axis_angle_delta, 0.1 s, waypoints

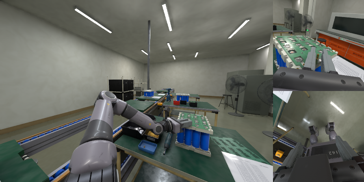R 341 20 359, 0 0 -100, 0 -100 0, 94. L 528 488 168, 100 -4 2, -4 -100 0, 20. Camera 86 88 407, 30 95 -11, 95 -30 0

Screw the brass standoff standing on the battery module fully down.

left position: 0.0 -0.1 0.7; rotation: 0.00 0.99 -0.11 0.2
